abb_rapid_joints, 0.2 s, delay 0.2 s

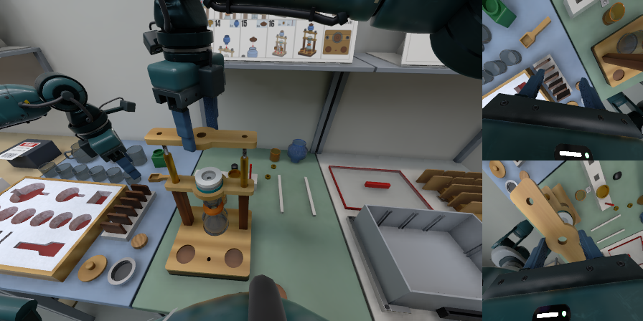R joints 125 -5 -94 72 -56 94 8, 386 109 1110, 1 0 -100, 94 -35 1, 59. L joints 115 73 -109 108 -79 81 -10, 443 339 963, 14 -15 -98, -69 -72 1, 68. Torso joints 337. Base. Head 6 39. Camera 114 9 1276, 77 8 -63, 10 -99 0
T_ROB_R: MoveAbsJ [124.6,-5.4,-94.0,72.2,-55.7,93.6,7.9], vmax, fine, tool0;
T_ROB_R: g_MoveTo 59.5;
T_ROB_L: MoveAbsJ [114.8,72.7,-109.3,107.5,-79.3,80.5,-10.1], vmax, fine, tool0;
T_ROB_L: g_MoveTo 67.7;
Set_torso [337.4];
Set_base [0.0,0.0,0.0];
Set_head [6.0,39.1];

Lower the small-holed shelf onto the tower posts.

T_ROB_R: MoveAbsJ [123.7,-5.1,-94.2,72.5,-55.7,93.0,8.0], vmax, fine, tool0;
T_ROB_R: g_MoveTo 48.6;
